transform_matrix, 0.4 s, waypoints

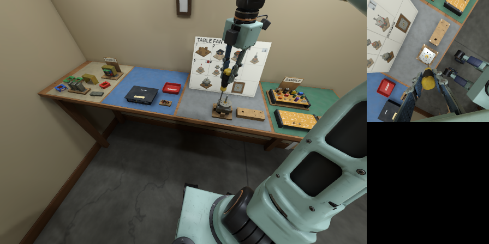R 498 77 240, 3 -1 -100, -71 -71 -2, 31. Base. Camera -6 152 521, 61 14 -78, 22 -98 0
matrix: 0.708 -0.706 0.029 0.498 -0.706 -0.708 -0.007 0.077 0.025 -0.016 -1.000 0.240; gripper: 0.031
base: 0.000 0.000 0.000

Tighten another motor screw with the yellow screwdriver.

matrix: 0.819 -0.573 0.029 0.499 -0.573 -0.819 -0.001 0.077 0.024 -0.015 -1.000 0.234; gripper: 0.000
base: 0.000 0.000 0.001
